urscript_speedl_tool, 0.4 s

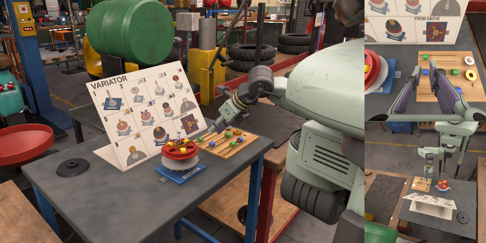R 102 410 853, -45 78 44, 70 0 72, 19. Camera 500, -1 41 91, 100 3 0

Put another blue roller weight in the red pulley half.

speedl(in_tool([-0.036, 0.002, 0.082, 0.01, 0.01, -0.02]), a=5)
rq_move(193)
